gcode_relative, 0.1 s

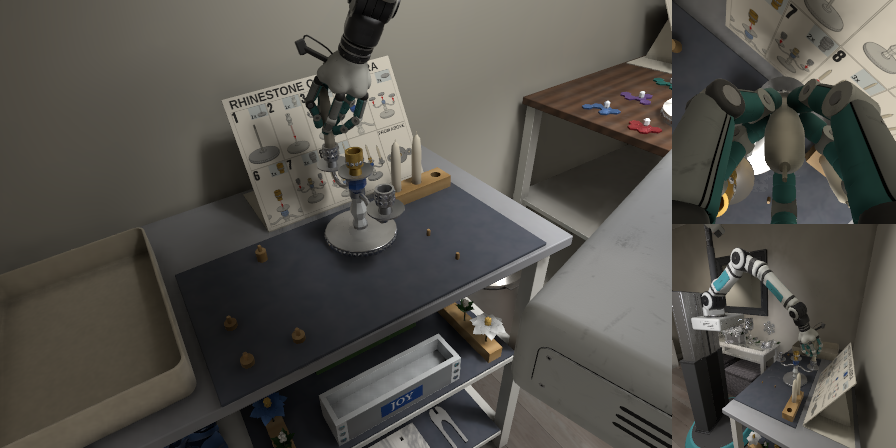R 748 -128 1067, 40 19 -90, -42 -83 -36, 20, tips 0 -17 147, 16 -5 147, 10 14 147, -12 17 147, -16 -5 147. Base. Camera 85 414 1437, 63 -50 -59, -68 -73 -10

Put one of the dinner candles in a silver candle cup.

G91 G1 X0.0 Y0.0 Z0.0 A0.0 B0.0 C0.0 S21.4
